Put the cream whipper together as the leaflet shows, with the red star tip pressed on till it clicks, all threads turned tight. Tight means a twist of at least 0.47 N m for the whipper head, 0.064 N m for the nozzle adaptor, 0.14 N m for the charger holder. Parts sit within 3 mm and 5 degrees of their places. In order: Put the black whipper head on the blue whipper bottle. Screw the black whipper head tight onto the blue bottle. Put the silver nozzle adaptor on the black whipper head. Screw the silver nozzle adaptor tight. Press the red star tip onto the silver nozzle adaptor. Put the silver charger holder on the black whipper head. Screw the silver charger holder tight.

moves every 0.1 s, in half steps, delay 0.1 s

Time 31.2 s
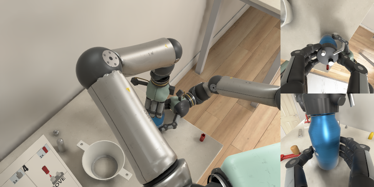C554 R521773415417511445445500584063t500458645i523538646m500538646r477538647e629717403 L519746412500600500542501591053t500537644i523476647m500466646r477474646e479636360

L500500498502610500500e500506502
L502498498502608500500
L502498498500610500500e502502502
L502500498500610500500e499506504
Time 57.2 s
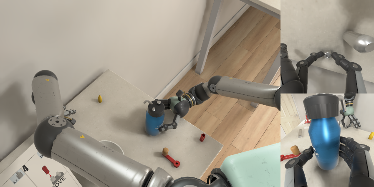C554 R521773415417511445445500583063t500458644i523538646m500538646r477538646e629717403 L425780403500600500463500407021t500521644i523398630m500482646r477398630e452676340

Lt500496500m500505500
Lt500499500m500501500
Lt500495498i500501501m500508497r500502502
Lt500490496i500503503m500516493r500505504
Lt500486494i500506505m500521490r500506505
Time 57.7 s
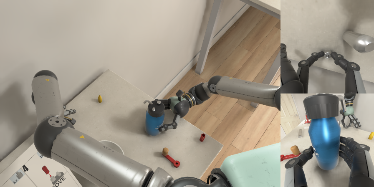C554 R521773415417511445445500583063t500458644i523538646m500538646r477538646e629717403 L425780403500600500463500407015t500519645i523398629m500486646r477398630e452676340

L504490499i500506505r500506505
L504480499t500486495i500506505m500520491r500506505
L503462496t500486495i500506505m500521491r500507505
L503446496i500507505m500521490r500507504
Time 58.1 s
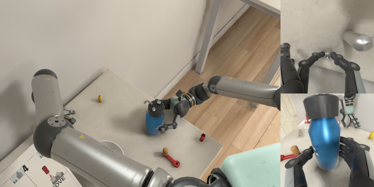C554 R521773415417511445445500583063t500458644i523538646m500538646r477538646e629717403 L426777403500600500463500407013t500518644i523405635m500487646r477405636e451674338

L504444499i500507504m500522490r500507504
L502460498t500486494i500507504r500507504
L502476498498500500500i500507504r500507504
Li500507504r500507504
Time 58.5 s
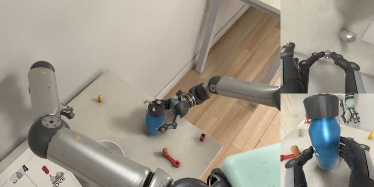C554 R521773415417511445445500583063t500458644i523538646m500538646r477538646e629717403 L425768403500600501463501407013t500517644i523412640m500487646r477413640e450670337

Li500507504r500506503
Li500506503r500505503
hold
hold
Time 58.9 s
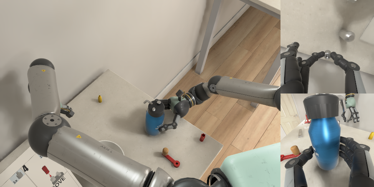C554 R521773415417511445445500583063t500458644i523538646m500538646r477538646e629717403 L425767403500600500463500407013t500517644i523420644m500487646r477420644e451670337

L509488497500498500500
L514474498500496500500
L528458501500492500500
L546446502500488500500e497468491
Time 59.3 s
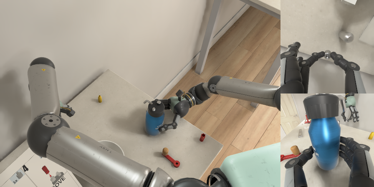C554 R521773415417511445445500583063t500458644i523538646m500538646r477538646e629717403 L427765403500600500464500407013t500517644i523422645m500487646r477422645e450669337

L568436503500484500500e499456492
L586432504500482500500e501450492
L598438506500482500500e508448501
L605448503498482500500e513452508
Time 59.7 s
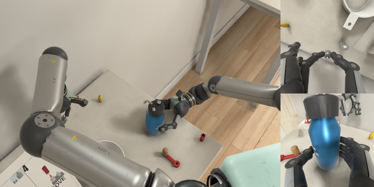C554 R521773415417511445445500583063t500458644i523538646m500538646r477538646e629717403 L440752404500600501475500403013t500517644i523422645m500487646r477422645e449660333

L610454506498480500500e517462519
L612460506500480498500e520464524
L615466505500482498500e522472528
L615468505498482498500e531464535
